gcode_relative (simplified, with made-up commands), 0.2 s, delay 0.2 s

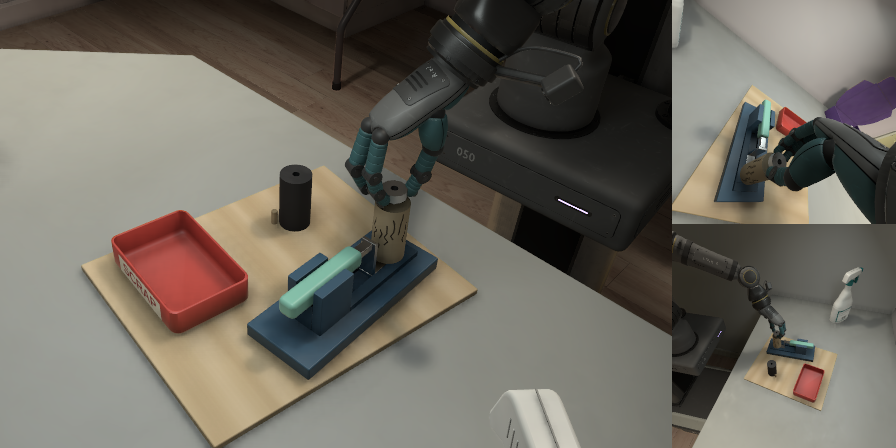R 478 43 870, -2 1 -100, 86 -51 -2, 16, tips 14 26 104, 20 54 105, 5 54 105. Camera 918 315 1259, -61 -46 -65, -65 76 6

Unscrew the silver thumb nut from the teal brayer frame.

G91 G1 X-0.2 Y-0.4 Z0.1 A0.0 B0.3 C14.4 S1.1
M100 (index) 0.0 -0.9 0.1
